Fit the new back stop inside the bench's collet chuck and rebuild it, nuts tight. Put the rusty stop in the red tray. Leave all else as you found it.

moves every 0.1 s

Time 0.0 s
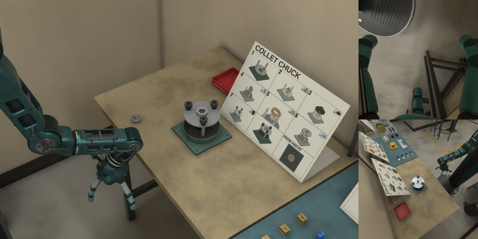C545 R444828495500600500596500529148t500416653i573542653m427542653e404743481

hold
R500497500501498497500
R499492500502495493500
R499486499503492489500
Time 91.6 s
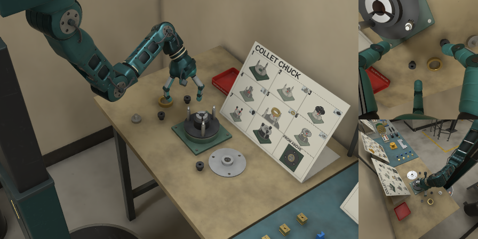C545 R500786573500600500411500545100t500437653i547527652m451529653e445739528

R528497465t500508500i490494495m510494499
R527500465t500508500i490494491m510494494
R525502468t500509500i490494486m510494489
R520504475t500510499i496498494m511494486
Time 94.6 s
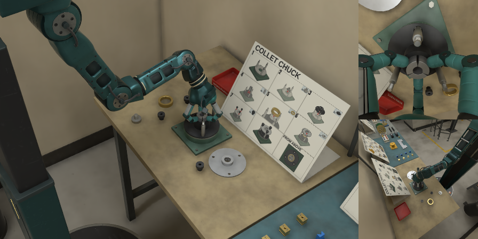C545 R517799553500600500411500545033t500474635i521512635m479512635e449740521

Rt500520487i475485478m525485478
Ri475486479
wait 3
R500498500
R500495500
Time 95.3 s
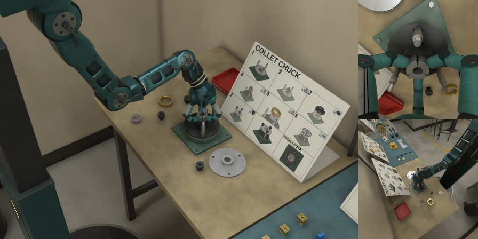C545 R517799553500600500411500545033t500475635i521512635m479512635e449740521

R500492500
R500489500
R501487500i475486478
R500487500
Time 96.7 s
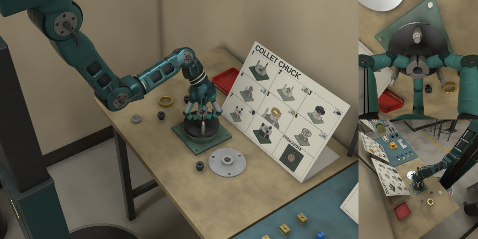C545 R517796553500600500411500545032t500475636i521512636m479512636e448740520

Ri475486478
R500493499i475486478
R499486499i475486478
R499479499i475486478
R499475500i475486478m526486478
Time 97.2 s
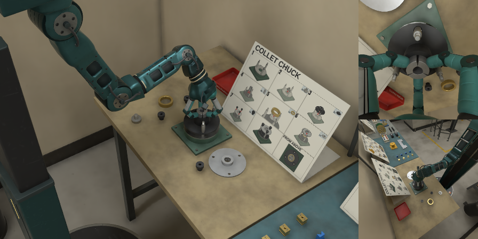C545 R517792553500600500411500545032t500475636i521512636m479512636e448740520

R500473500m526486478
R500473500i475486477m526486477
R499473499i474486477m526486477
R499474499i474486477m526486477
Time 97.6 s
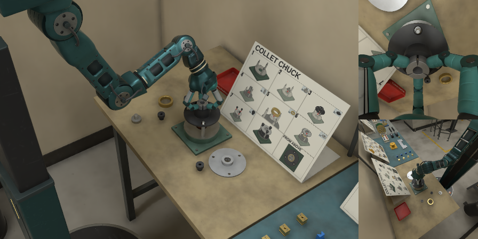C545 R517783553500600500411500545032t500475636i521512636m479512636e450739521

R500473499i474486477m526486477
R500474498i474486477m526486477
R503477493i474486477m526486477
R510485482i474486477m526486477
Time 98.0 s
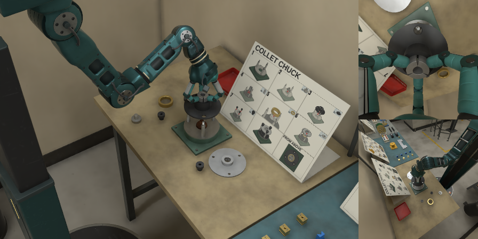C545 R517774552500600500411500545032t500475636i521512636m479512636e452738522

R516493471i474486477m526486477
R520498464i474486477m526486477
R522500461i474486477m526486477
R523501460i474486477m526486477
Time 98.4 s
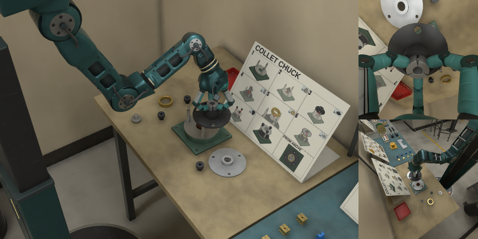C545 R526774538499600500411499545032t500475636i521512636m479512636e455738518

R522503461i474486477m526486477
R520509464i474486477m526486477
R517518469i474486477m526486477
R512529478i474486477m526486477
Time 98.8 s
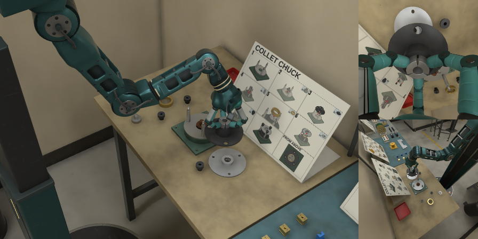C545 R535780523499600500411499545032t500475636i521512636m479512636e458738512

R508536486i474486477m526486477
R505539490i474486477m526486477
R504535492i474486477m526486477
R502526495i474487477m526486477
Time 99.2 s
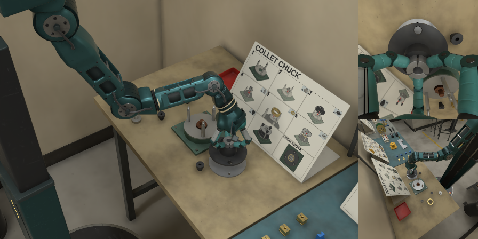C545 R538797518499600500411499545032t500475636i521512636m479512636e458738510

R502515497i474487477m526487477
R501504499i474487477m526487477
R499498500i474487477m526487477
Ri474487477m526487477
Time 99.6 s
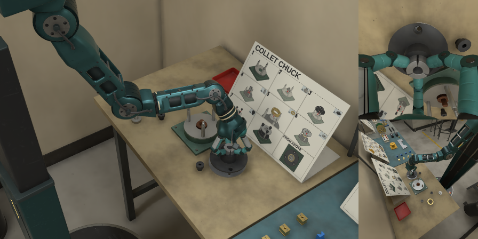C545 R539802517500600500411500545032t500475636i521512636m479512636e459738510

Ri474487477m526487477
Ri474487477m526487477
Ri474487477m526487477
Ri474487477m526487477
R500496500i474487477m526487477
Ri474487477m526487477
R500497500i474487477m526487477
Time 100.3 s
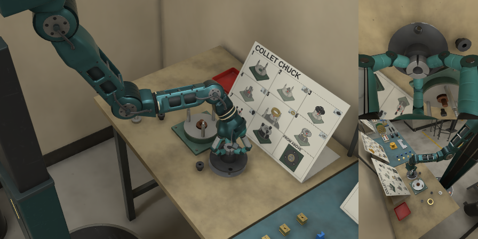C545 R539802517500600500411500545032t500475636i521512636m479512636e459738510

R499500500i474487477m526487477
R499501500i474487477m526487477
R499502500i474487477m526487477
R499501500i474487477m526487477
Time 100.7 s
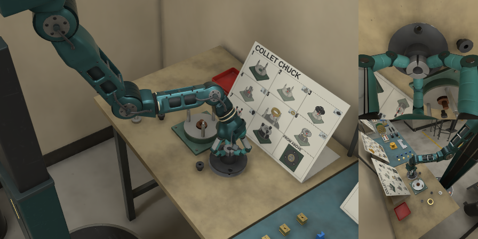C545 R539804517500600500411500545032t500475636i521512636m479512636e459738510

R499502500i474487477m526487477
R499503500i474487477m526487477
R498505500i474487478m526487478
R498505500i474487478m526487478
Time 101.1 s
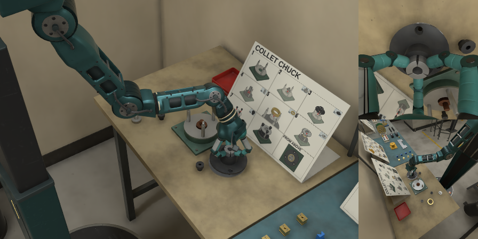C545 R539804517500600500411500545032t500475636i521512635m479512636e460737510

Ri474487479m526487478
Ri474487479m526487478
Ri474487479m526487478
Ri474487479m526487478
Ri474487479m526487478
R497501500i474487479m526487478
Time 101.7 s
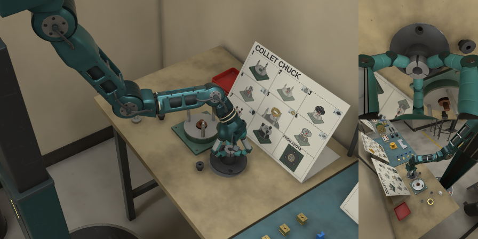C545 R539804517500600500411500545032t500475636i521512635m479512636e460737510

R497497500i474487479m526487478
R498494500i474487479m526487478
R501488500i474487477m526487477
R501487500i474487477m526487477
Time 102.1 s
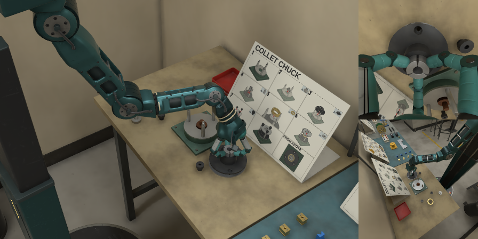C545 R539804517499600500411499545032t500475636i521512636m479512636e459738510

Ri474487477m526487477
Ri474487477m526487477
Ri474487477m526487477
Ri474487477m526487477
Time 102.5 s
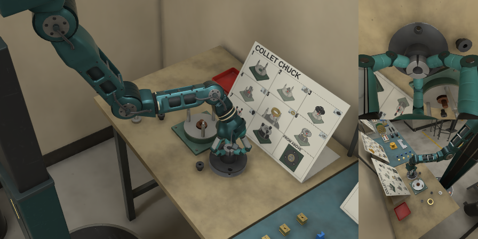C545 R538802517500600500411500545032t500475636i521512636m479512636e459738510

Ri474487477m526487477
Ri474487477m526487477
R499496500i474487477m526487477
R499497500i474487477m526487477
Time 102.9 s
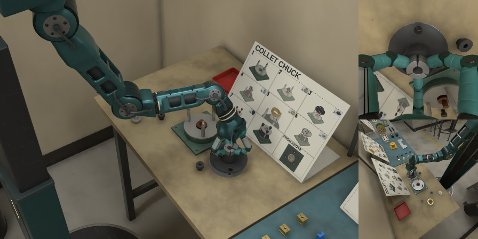C545 R539803517500600500411500545032t500475636i521512636m479512636e459738510

R499499500i474487477m526487477
R499501500i474487477m526487477
R499502500i474488477m526487477
R499502500i474488477m526487477
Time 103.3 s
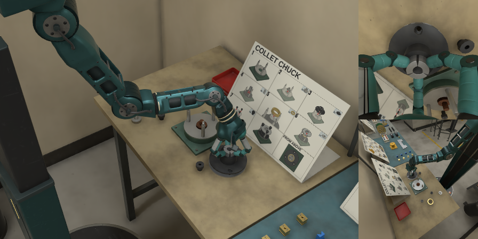C545 R539804517500600500411500545032t500475636i521512636m479512636e459738510

R499502500i474488477m526487477
R500501500i474488477m526487477
R500500500i474488477m527487477
Ri474488477m527487477
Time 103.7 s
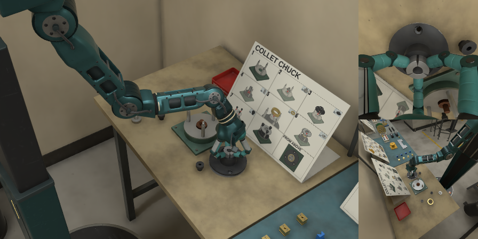C545 R539806517500600500411500545032t500475636i521512636m479512636e459738510

Ri474488477m527488477
Ri474488477m527488477
Ri474488477m527488477
Ri474488477m527488477
Ri474488477m527488477
Ri474488477m527488477
Ri474488477m527488477
Ri474488477m527488477
Ri474488477m527488477
Ri474488477m527488477
Ri474488477m527488477
Ri474488477m527488477
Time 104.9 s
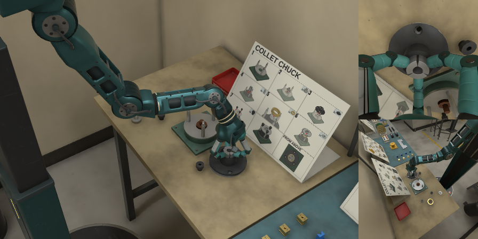C545 R538806517500600500411500545032t500475636i521512636m479512636e459738510

Ri474488477m527488477
Ri474488477m527488477
Ri474488477m527488477
Ri473488477m527488477
Ri473488477m527488477
Ri473488477m527488477
Ri473488477m527488477
Ri473488477m527488477
Ri473488477m527488477
Ri473488477m527488477
Ri473488477m527488477
Ri473488477m527488477
Ri473488477m527488477
Rt500515491i478490484m522490484
Rt500505497i492496495m508496495
Rt500499500i500500501m500500501
Ri501501500m499501500
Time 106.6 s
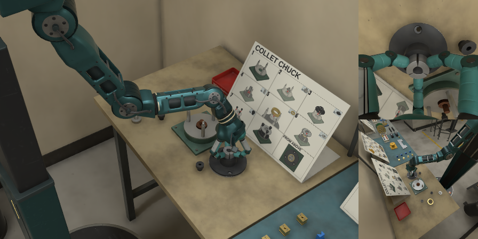C545 R538806517500600500411500545034t500474636i521512637m478513637e459738510

Rt500498500i502501500m498501500
R500500500t500498499i502501499m498501499
Rt500494500i505503500m495503500
Ri505503500
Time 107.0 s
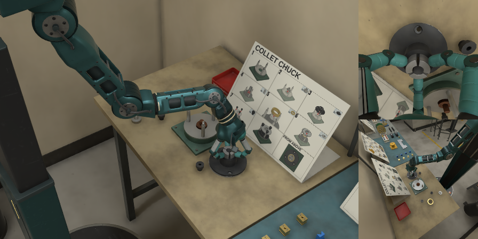C545 R539806517500600500411500545040t500471636i524514636m476514636e459738510

Rt500497501
hold
hold
hold
R500498500
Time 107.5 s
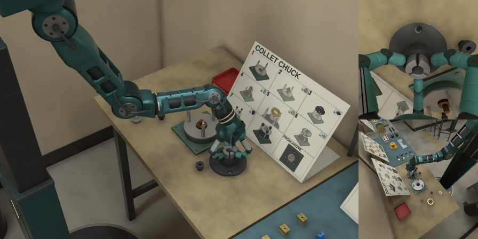C545 R538806517500600500411500545048t500468637i528516636m472516637e459738510

R500489500
R499477501
R495465508
R490460517
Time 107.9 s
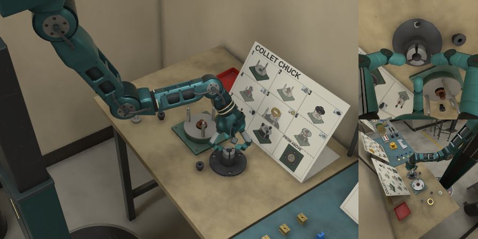C545 R538797519500600500411500545048t500468637i528516636m472516637e458738510

R483464528
R478473537
R475485543
R473493546
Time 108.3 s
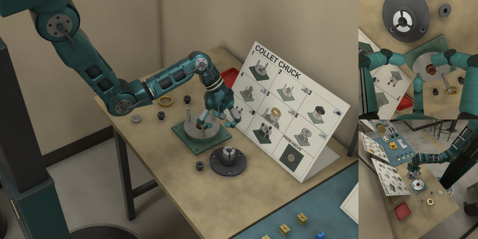C545 R528785535501600500411501545048t500468637i528516636m472516637e454739515

R472499546
R474501543
R480506534
R487510523
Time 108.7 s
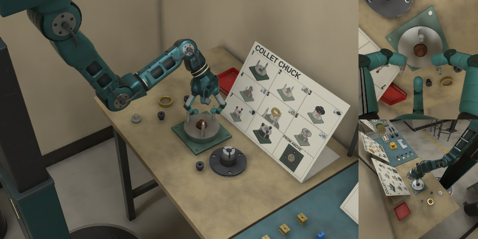C545 R519786550500600500411500545048t500468637i528516636m472516637e450740520

R494508512
hold
R500500500
hold
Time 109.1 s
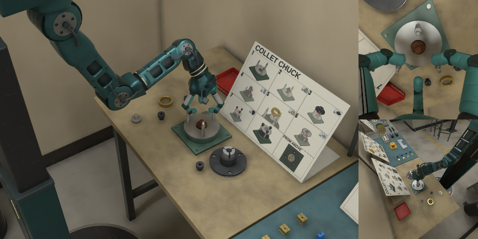C545 R517788553500600500411500545048t500468637i528516636m472516637e449740521

R500502499t500502500i498499500m503498500
R500509500t500504500i496498500m505497500
R500517500t500504500i496498500
R500524500t500504500i496498500m504498500
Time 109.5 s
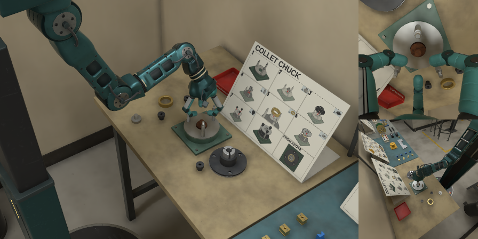C545 R517792553500600500411500545039t500472636i525514636m477513637e449740521

R500527499t500501500i499500500m501499500
R500525499t500505497i494496496m507496496
R500520500t500501500i498499500m501499500
R500515501t500502499i496498498m504498498
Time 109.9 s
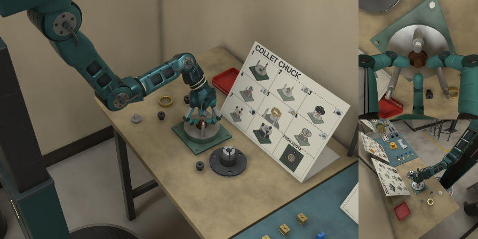C545 R517801552500600500411500545031t500475635i521512635m481511635e449740521

R500511500t500507497i491495495m509495495
R500506500t500500501i499500500m501500500
Rt500499502i503502503m496502503
R500500500
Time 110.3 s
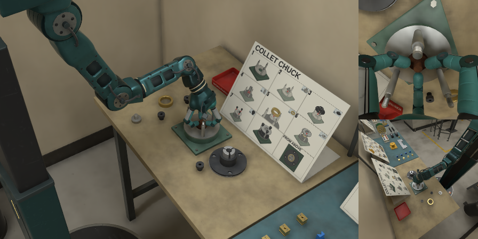C545 R517805553500600500411500545028t500476636i519511635m482511635e449740521

hold
Rt500503500i498499500m502499500
Rt500506500i496498500m504497500
hold
Rt500504500i496498500m504498500
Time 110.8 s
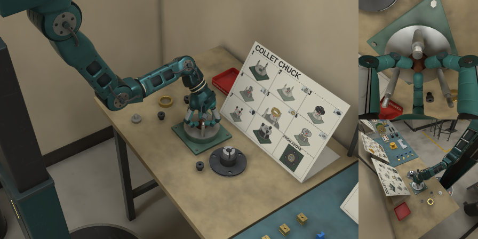C545 R517805553500600500411500545023t500481636i518510636m483510637e449740521

Rt500503500i496498500m504497500
Rt500503500i496498500m504497500
Rt500504500i496498500m504497500
Rt500504500i496498500m500500499
